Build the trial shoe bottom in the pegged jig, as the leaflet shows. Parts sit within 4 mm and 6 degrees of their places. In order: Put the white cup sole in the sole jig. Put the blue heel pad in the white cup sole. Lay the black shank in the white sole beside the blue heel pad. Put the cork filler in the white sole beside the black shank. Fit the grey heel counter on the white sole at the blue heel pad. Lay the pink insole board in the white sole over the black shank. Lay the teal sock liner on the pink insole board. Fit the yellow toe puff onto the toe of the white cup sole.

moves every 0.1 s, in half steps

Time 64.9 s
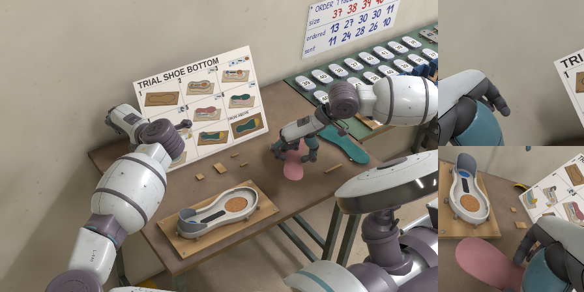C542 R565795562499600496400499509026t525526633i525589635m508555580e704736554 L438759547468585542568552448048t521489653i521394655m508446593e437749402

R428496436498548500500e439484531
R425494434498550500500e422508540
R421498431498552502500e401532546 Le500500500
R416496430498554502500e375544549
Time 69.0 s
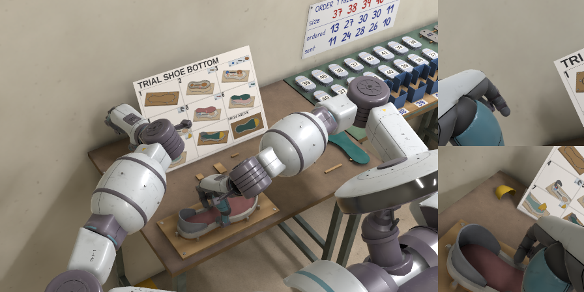C542 R504802512496600494446503584031t524523635i524594637m508554592e610740565 L438760547468585542568551448048t521489653i521394655m508446593e437748401

R509444506500494500500e521462502
R535430526502484500500e565458513
R568438553502476500500e618472522
R593460575500470500500e663492526
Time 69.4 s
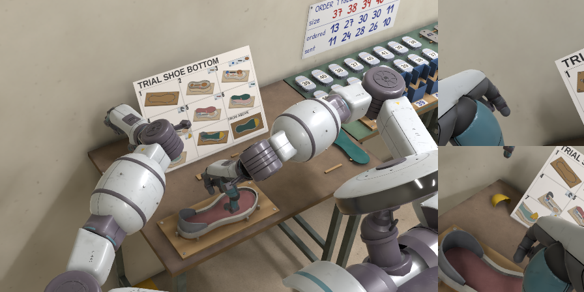C542 R511790518497600496438502578033t524522637i524594638m508554593e623733568 L438760546468585542568551448048t521489653i521394655m508446593e437748401

R602482583500466500500e680514519
R605498585500462500500e688524505
R604500583500460500500e687524489
R604498581502460500500e681524476
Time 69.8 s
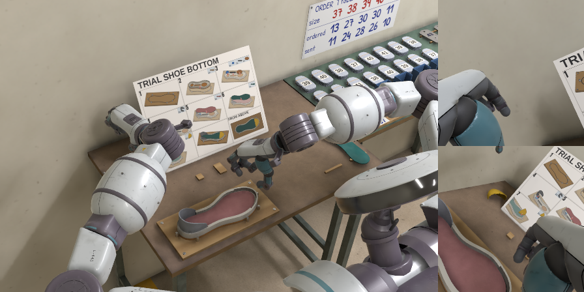C542 R533788535498600496419501559033t524522637i524594638m508554593e661737569 L438760547468585542568551448048t521489653i521394655m508446593e437749401

R606500581502458500500e670524463
R604502583500456500500e654524454
R603500585500456502500
R602500583500456502500
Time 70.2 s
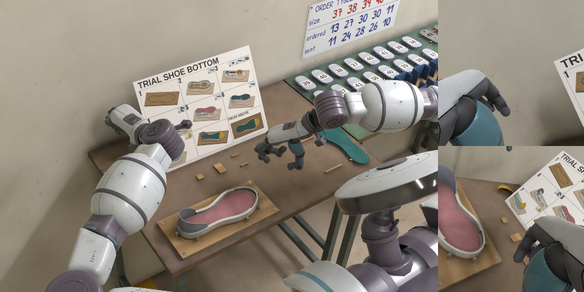C542 R555788552499600497405499531033t524522637i524594638m508554593e694742560 L438759547468585542568552448048t521489653i521394655m508446593e437749401

R604500583502456500500
R604500583502454500500e581514453
R604500583500454500500e566512458
R603500585500456500500e553508464
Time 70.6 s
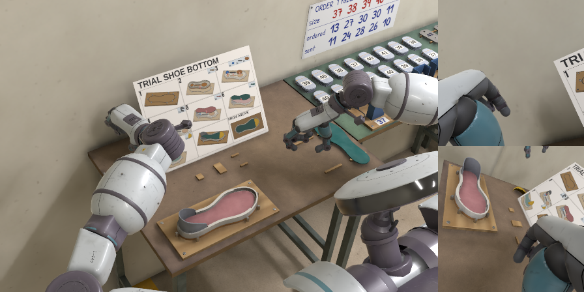C542 R577788569498600499400498499033t524522637i524594638m508554593e713746549 L438760547468585542568551448048t521489653i521394655m508446593e437749402

R603500585500458500500
R604502583500460500500
R604504583500462500500
R600514582500464498500
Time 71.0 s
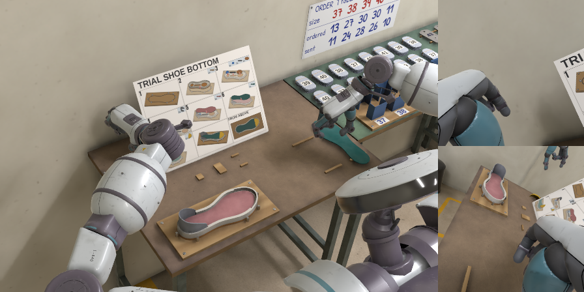C542 R599788587496600499405496470033t524522637i524594638m508554593e720748544 L438760547468585542568552448048t521489653i521394655m508446593e437748401

R595528578500468498500
R571544558500474498500e495504505
R541556533500482498500
R515544514501488496500
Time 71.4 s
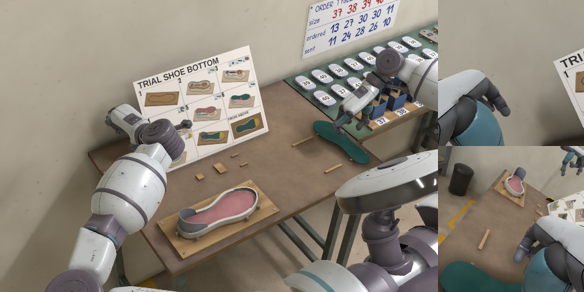C542 R615796599495600498412495453033t524522637i524594638m508554593e721750544 L438760547468585542568551448048t521489653i521394655m508446593e437749401

R503520504
hold
hold
R501528496498502500500
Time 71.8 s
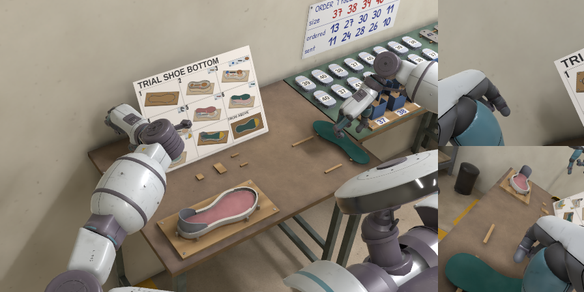C542 R615798600497600499413497451033t524522637i524594638m508554593e720750544 L438759547468585542568551448048t521489653i521394655m508446593e437748401

R503554493
R503558495
R500542498
R498528500
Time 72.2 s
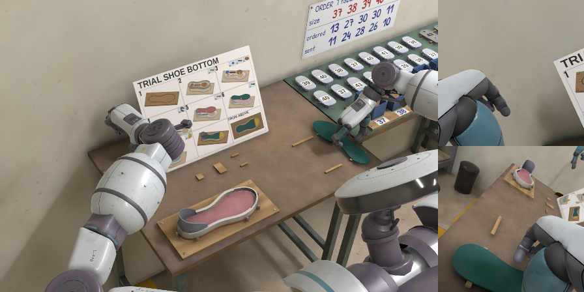C542 R615809599497600498412496452033t524522637i524594638m508554593e721753544 L438760547468585542568551448048t521489653i521394655m508446593e437749401

R500518498
R500508500
hold
R500500500
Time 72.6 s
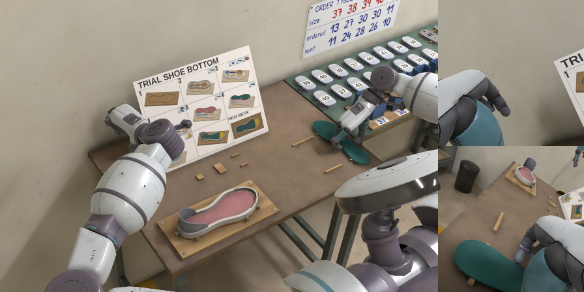C542 R615811599497600498412496452033t524522637i524594638m508554593e721753544 L438760547468585542568551448048t521489653i521394655m508446593e437748401

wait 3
Rt500502496i500498497
Rt500505496i501495497
Rt500505497
Rt500504499i501496499
Rt500498502i500499499
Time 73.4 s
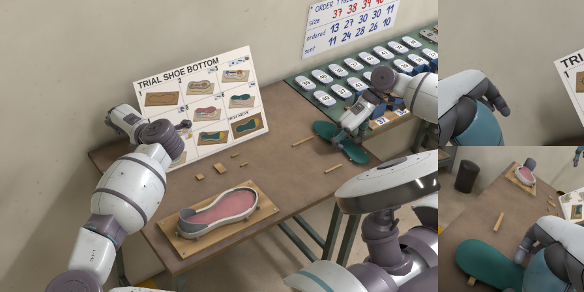C542 R615811599497600498412496452026t524526634i525590636m508554593e721753544 L438760547468585542568551448048t521489653i521394655m508446593e437748401

Rt500500502i500497499m500500499
Rt500501501i500496499m500500496
Rt500503499
Rt501506497i501494499m500500496
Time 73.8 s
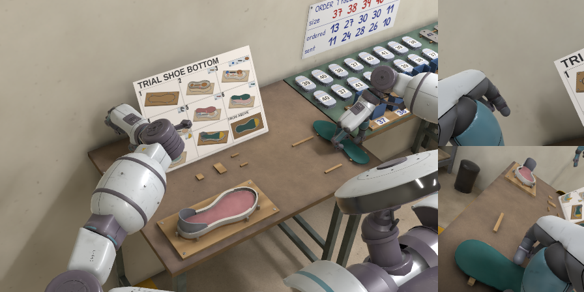C542 R615811599497600498412496452027t524525635i525589635m508554590e721753544 L438760547468585542568551448048t521489653i521394655m508446593e437748401

Ri501493499m500500496
Rt501506497i501493498m500500496
R500498500m500500496
R500480500500502498500i501493498m500500496
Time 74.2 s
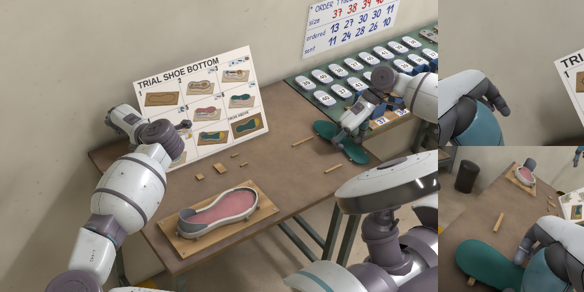C542 R615811599497600498413496452026t525526634i525589636m508554585e721753544 L438760547468585542568551448048t521489653i521394655m508446593e437749401

R493456495500506498500m500500496
R467436475500516500500e507482495
R441430454498528500500t499505499m500500497e507480495
R417446434498536498500e504484497
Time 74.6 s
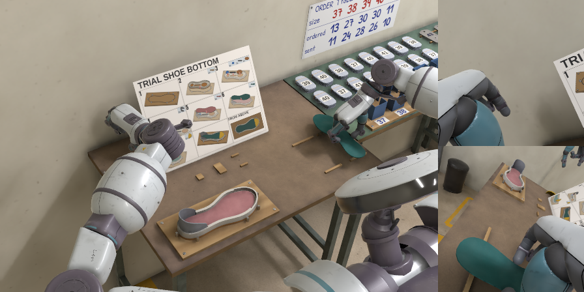C542 R611801596497600498409497459025t525526633i525589636m508554581e722750543 L438760547468585542568551448048t521489653i521394655m508446593e437749401

R403474424498540498500m500501498e498490502
R396490419498544500500
R396494419498546500500
R398492419498548502500
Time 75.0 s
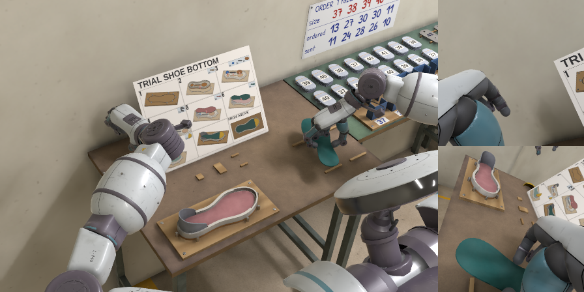C542 R591796580498600497401498488026t525526634i525589636m508555579e719749545 L438760547468585542568551448048t521489653i521394655m508446593e437749402

R400492420498548502500
R403494422498548502500e449486535
R403496426498548502500e432482543
R403494424498548502500e415484550
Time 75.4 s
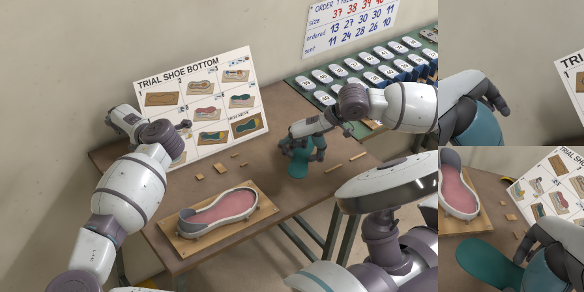C542 R568794562497600496404498527026t525526634i525589636m508555579e709746552 L438759547468585542568551448048t521489653i521394655m508446593e437748401

R401496422498548502500e398486557
R400498420498550502500
R396494421500550502500
R396492421500546502500e333482552
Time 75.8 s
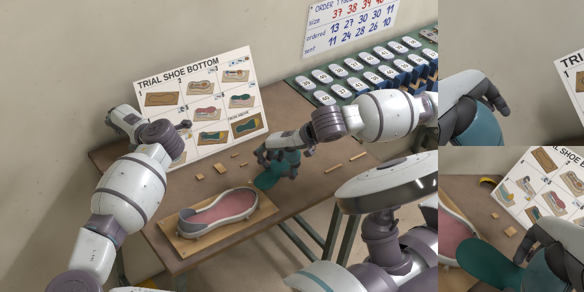C542 R547793546494600496419498559026t525526634i525589636m508555579e683743565 L438760547468585542568551448048t521489653i521394655m508446593e437749402

R398494421500542502500e320480540
R398494421500540502500e312476526
R398494421500538500500e311478513
R410498429500530500500e333484499
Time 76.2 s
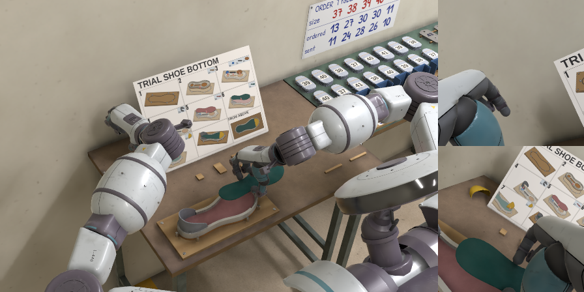C542 R526791529492600496440498580026t525526634i525589636m508555579e645739570 L438759547468585542568551448048t521489653i521394655m508446593e437749402

R433508445500522500500e372494490
R459510467500512500500
R483506487
R498502498502500502500
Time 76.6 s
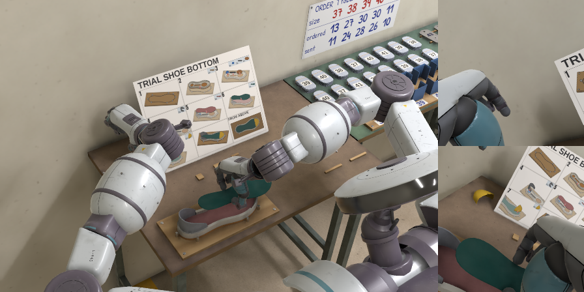C542 R515793521492600497449498586026t525526634i525589636m508555579e626738569 L438760547468585542568551448048t521489653i521394655m508446593e437748401

hold
R502500500500500500500
R490504492
R472510481502498498500
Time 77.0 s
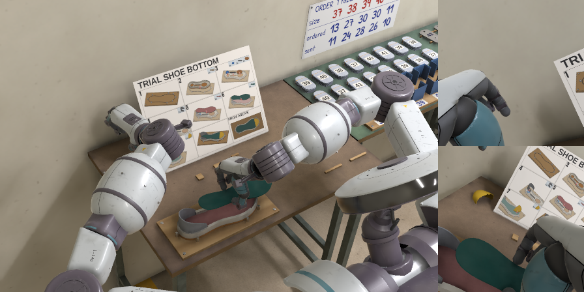C542 R515793521491600498449498586026t525526634i525589636m508555579e625738569 L438759547468585542568552448048t521489653i521394655m508446593e437748401

R458514471
R454516468504498497500e434496485
R458514471504498497500
R467512475502498498500
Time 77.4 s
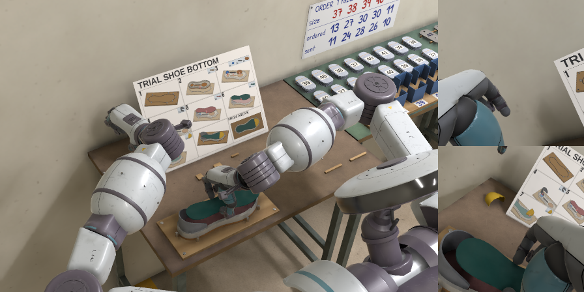C542 R507796515493600499448497585026t525526634i525589636m508555579e612738566 L438760547468585542568551448048t521489653i521394655m508446593e437748401

R479514483
R490520492
R496522499
R500524500
